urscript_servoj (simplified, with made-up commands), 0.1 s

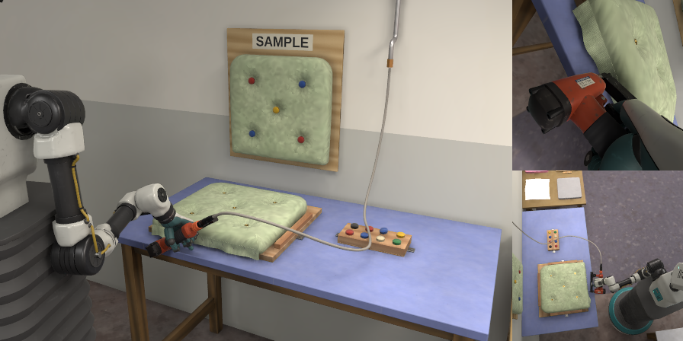R joints -10 5 107 -15 -72 -5, 346 -330 17, -20 -38 -90, 98 -2 -21, 24, tips 25 41 89, 18 113 121, 6 47 82, -11 43 78, -26 42 60. Torso joints 451. Base. Camera -934 -853 749, 92 21 -32, 22 -98 -1
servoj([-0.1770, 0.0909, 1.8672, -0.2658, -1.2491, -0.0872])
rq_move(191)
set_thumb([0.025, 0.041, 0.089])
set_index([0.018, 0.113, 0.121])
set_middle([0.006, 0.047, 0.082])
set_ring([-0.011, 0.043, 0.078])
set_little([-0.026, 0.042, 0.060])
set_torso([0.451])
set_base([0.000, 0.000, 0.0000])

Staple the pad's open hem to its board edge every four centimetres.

servoj([-0.1076, 0.0890, 1.8232, -0.2578, -1.2634, -0.0917])
rq_move(230)
set_thumb([0.019, 0.047, 0.079])
set_index([0.019, 0.112, 0.122])
set_middle([0.006, 0.043, 0.067])
set_ring([-0.009, 0.041, 0.057])
set_little([-0.021, 0.036, 0.061])
set_base([0.000, 0.000, 0.0001])
